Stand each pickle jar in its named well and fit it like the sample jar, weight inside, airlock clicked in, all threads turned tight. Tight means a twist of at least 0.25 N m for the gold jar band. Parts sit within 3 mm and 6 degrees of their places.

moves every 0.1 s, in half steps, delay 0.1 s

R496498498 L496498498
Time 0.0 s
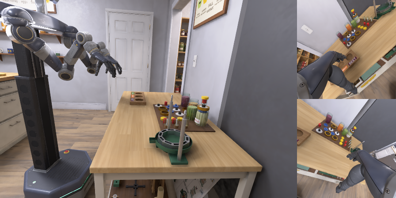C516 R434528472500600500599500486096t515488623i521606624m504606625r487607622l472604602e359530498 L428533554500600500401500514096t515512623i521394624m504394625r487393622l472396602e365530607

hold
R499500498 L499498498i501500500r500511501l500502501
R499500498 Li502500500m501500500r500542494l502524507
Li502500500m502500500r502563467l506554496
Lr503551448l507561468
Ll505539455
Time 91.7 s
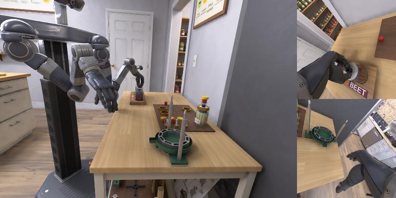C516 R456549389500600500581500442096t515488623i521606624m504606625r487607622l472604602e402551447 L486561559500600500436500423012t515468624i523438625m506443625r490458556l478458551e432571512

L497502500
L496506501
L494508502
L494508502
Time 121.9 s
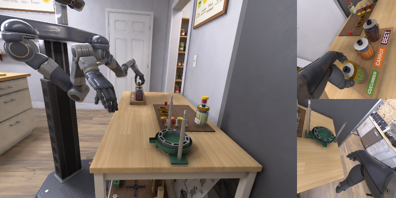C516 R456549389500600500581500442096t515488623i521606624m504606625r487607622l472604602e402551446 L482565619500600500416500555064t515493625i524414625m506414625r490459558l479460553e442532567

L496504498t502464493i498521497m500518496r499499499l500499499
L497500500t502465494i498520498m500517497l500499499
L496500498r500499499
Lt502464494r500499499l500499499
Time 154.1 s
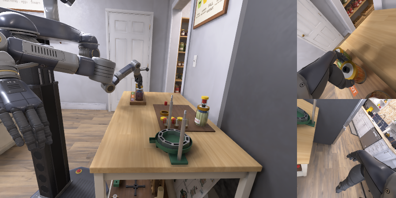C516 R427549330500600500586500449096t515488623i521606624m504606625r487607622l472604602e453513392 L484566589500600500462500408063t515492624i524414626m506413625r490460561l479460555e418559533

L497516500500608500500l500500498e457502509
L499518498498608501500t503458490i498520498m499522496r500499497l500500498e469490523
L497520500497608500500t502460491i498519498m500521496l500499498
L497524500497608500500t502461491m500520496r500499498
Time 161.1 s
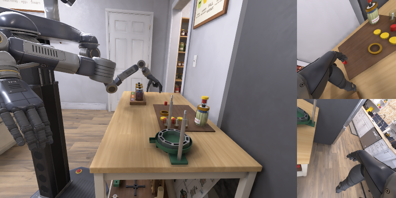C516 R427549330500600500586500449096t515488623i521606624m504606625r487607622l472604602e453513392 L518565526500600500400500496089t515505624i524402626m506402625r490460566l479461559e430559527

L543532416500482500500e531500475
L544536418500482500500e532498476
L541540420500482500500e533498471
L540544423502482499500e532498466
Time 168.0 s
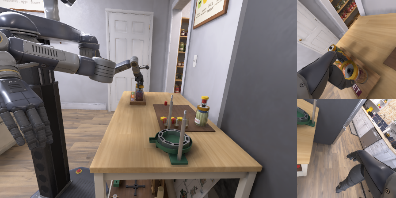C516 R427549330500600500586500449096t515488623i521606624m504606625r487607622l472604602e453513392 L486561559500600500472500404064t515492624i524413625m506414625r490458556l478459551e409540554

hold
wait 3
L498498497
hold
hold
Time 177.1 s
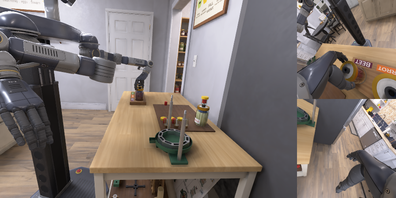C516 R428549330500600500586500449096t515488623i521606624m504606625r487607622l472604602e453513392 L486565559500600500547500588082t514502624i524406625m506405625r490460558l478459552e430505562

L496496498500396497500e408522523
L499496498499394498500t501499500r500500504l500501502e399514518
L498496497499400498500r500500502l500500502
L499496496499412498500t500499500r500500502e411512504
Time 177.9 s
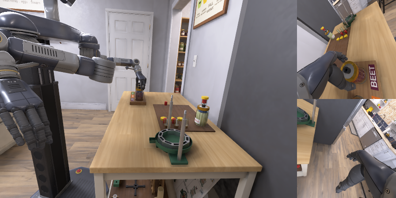C516 R427549330500600500586500449096t515488623i521606624m504606625r487607622l472604602e453514392 L486565559500600499445501584083t515502624i524405625m506404625r490460566l478461559e400510566

hold
L494500499t500490500i500509500m500509500l501500500
L494502499t500487500i500512500m500512500
Lt500487500i500512500m500512500
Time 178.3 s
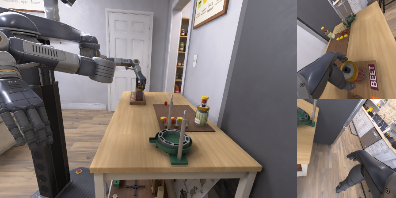C516 R427549330500600500586500449096t515488623i521606624m504606625r487607622l472604602e453514392 L485565559500600499446501584068t515495624i524412625m506411625r490460566l479461559e400510566

Lt500497500i500501500m500501500
L497498500t501481499i499507500m500508499r500500498l500500499
L496500501501504502500t502465495i498515499m500515497r500500497l500500497
L497502500501532502500t503457491i498520498m499520496
L497506500502564499500t503459492r500500497l501500497e567496500
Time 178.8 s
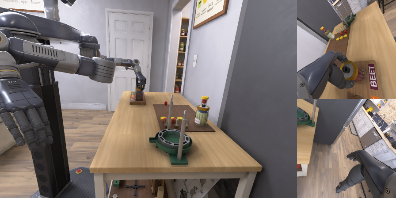C516 R427549330500600500586500449096t515488623i521606624m504606625r487607622l472604602e453514392 L485565559500600500450500586064t515492624i524413625m506412625r490460564l479461557e403510566

L497506500500586500500t503458490i498523497m500524495r500500497
L497506500501600502500l501499498e606484489
L499506498501608502500r500500497l500500498
L497506500500606500500e597482476
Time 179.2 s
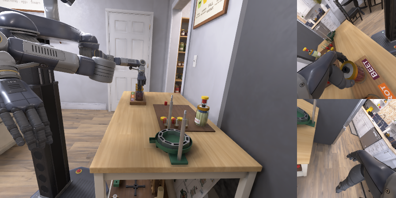C516 R427549330500600500586500449096t515488623i521606624m504606625r487607622l472604602e453513392 L485566559500600500515500599064t515492625i523414625m506413625r491460561l479460555e424507564

L497506500500594500500i499522498m500522496r500499497l500500498
L497506500501578502500
L497504500501546502500t501458490i499521498m500521496l500499498
Lt501459491i498520498r499499499
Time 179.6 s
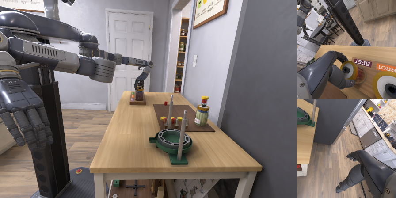C516 R427549330500600500586500449096t515488623i521606624m504606625r487607622l472604602e453513392 L486566559500600500572500570064t516492625i524414625m506413625r491459558l479460552e435504560

hold
Lt502461491i498519498m500520496r499499499l500499499
Lt501470496i499514499m500515498r500499499
L496502498t500490500i500505500m500505500r501500500
L496500498t500501500i500499500m500499500r500501501l500501501e506494501
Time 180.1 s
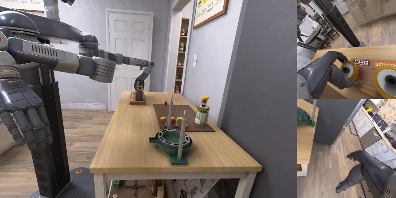C516 R427549330500600500586500449096t515488623i521606624m504606625r487607622l472604602e453513392 L485566560500600500573500568065t514493624i524414625m506413625r490458556l478458551e435504560

L497498500t500502500i500498500m500498500
L499498498500496500500t500502500i500496500m500497500
L499498498500474500500t500503500i500496500m500496500
L498498497500448500500t501510499i500490500m500490500r500500502l501501503
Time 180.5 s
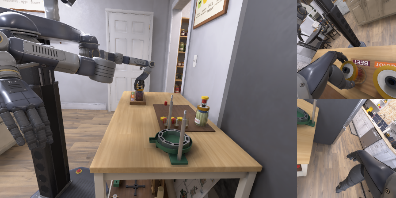C516 R428549330500600500586500449096t515488623i521606624m504606625r487607622l472604602e453513392 L486566560500600500567500574072t514496624i524410625m506410625r490459557l478460552e434504561

L496496498500428500500t501507500i500494500m500493500r500500506e455514516
L496496498502416499500t501504500m500498500
L496498498500412497500t500499500r500500503l500500502e421514521
L498498497499412498500r500500502
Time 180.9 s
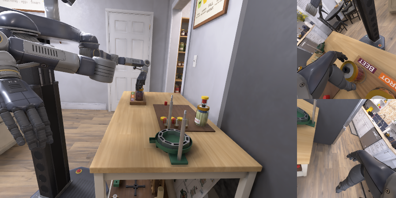C516 R427549330500600500586500449096t515488623i521606624m504606625r487607622l472604602e453513392 L485565559500600501513500599084t515503624i524404625m506404625r490459563l479461555e420507565

L499496498499412498500t500499500r500500502l500500502e414514511
L499496498499414498500r500500502
L498498497500424500500r500500502l500500502
L498498497500438500500e439502498
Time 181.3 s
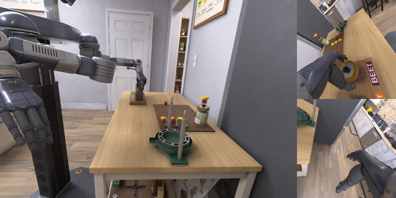C516 R427549330500600500586500449096t515488623i521606624m504606625r487607622l472604602e453513392 L486565559499600500451500587083t515502624i524404625m506404625r490460565l478461557e402510566

L498496497499464498500l501500502
hold
L499500498
hold
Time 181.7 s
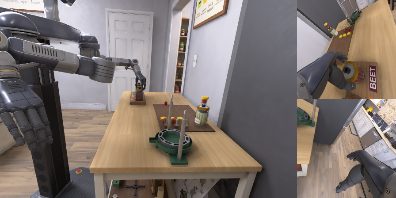C516 R427549330500600500586500449096t515488623i521606624m504606625r487607622l472604602e453513392 L486565559500600499437500578083t515502624i524404625m506404625r490460566l479461559e397510566

hold
hold
L494500499t500491500i499509500m501508500
L494502499t500487500i499513500m501512500
Lt500488500i500512500m500512500
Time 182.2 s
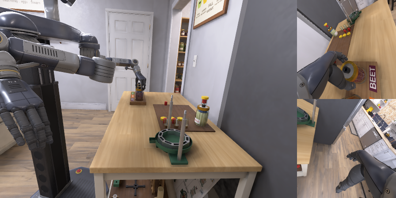C516 R427549330500600500586500449096t515488623i521606624m504606625r487607622l472604602e453513392 L485565559500600499438501578069t515495624i524412625m507411625r490460566l479461559e397510566

Lt500497500i500501500m500501500
Lt501482499i499507500m500507499r500500498l500500499
L497500500502504499500t502466495i499515499m500515497r500500497l500500497
L497502500502524499500t503458491i498520498m499520496
L497506500500548500500t502460492r500500497l501500497
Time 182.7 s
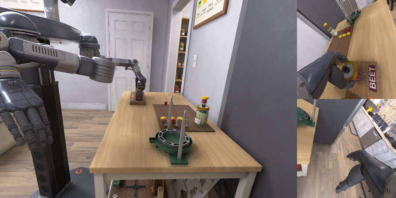C516 R427549330500600500586500449096t515488623i521606624m504606625r487607622l472604602e453513392 L485566559501600500441500581064t516492624i524413625m506412625r490460564l479461557e399511566

L497506500501566502500t502457490i498524497m500524495r500500497l501499498e571492502
L499506498501578502500l501499498
L500506500501584502500m500523495r500500497l500500498
L497506500500584500500e589482489
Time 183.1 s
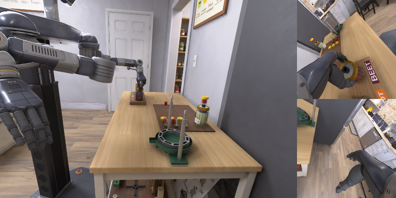C516 R427549330500600500586500449096t515488623i521606624m504606625r487607622l472604602e453513392 L485566559500600500489500599063t515492625i524414625m506413625r490460561l479460554e416509565

L497506500500584500500t502457490i498522498r500499497l500500498
L499506498501582502500t502458490m500521496l500499498
L499506498501574502500
L499506498500560500500t502459491i499521498r500499498l500499499e545488484
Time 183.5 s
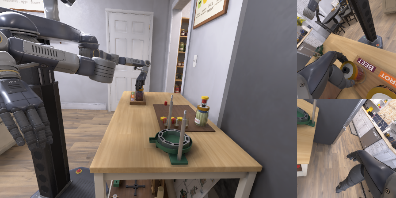C516 R427549330500600500586500449096t515488623i521606624m504606625r487607622l472604602e453513392 L485566560500600500549500587063t515492625i523415625m506414625r490459558l479459552e431506562

L499506498500534500500
L496506498501512502500
Lt502460491i498520498m500520496r499498499
hold
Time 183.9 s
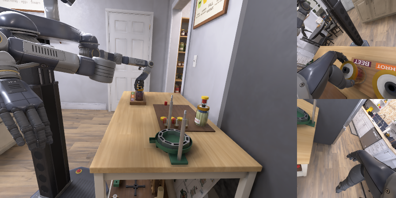C516 R427549330500600500586500449096t515488623i521606624m504606625r487607622l472604602e453513392 L485566560500600500566500575063t515492625i524415625m506414625r490458556l478459551e434504561

Lt501469495i499515499m500515498r500499500
L498502497t500489500i500505500m500505500r500501500
L499500498t500501500i500499500m500499500
Lt500502500i500498500m500498500r500501500
L497498500500496500500t500503500i500497500m500497500
L498498497500478500500t500503500i500496500m500496500
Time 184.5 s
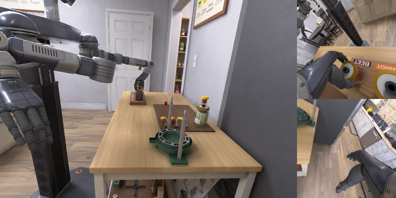C516 R427549330500600500586500449096t515488623i521606624m504606625r487607622l472604602e453513392 L485566560499600500566500575069t515496624i524412625m506411625r490458556l478459551e434504561

L498498497500456497500t500509500i500490500m500490500r500500503l500501501
L496496498500438497500t500507500i500493500m500493500r500501504l500502505e453508517
L498496497500428500500t500504500i500497500m500498500r500502507l500501504
L498496497500424500500t500499500
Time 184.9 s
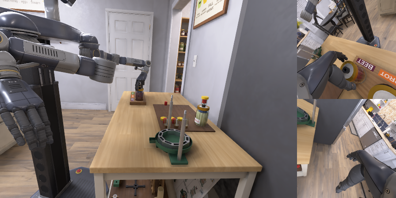C516 R427549330500600500586500449096t515488623i521606624m504606625r487607622l472604602e453514392 L485566559500600500527500596085t515504624i524404625m506403625r490459561l478460555e424506564

L498496497499426498500r500500504l501500502e431514514
L499496498499434498500r500500502
L499496498500446500500r500500502l500500502
L498498497500470500500r500500502l500500502
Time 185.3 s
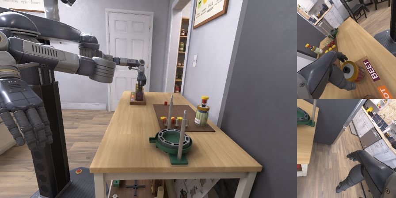C516 R427549330500600500586500449096t515488623i521606624m504606625r487607622l472604602e453513392 L486565559500600500477500597082t515502625i524405625m506405625r490460565l479460557e410509566

L498498497499490498500
hold
Ll500500501
L497500500t500496500i500504500m500504500
L496502501t500489500i500512500m500512500
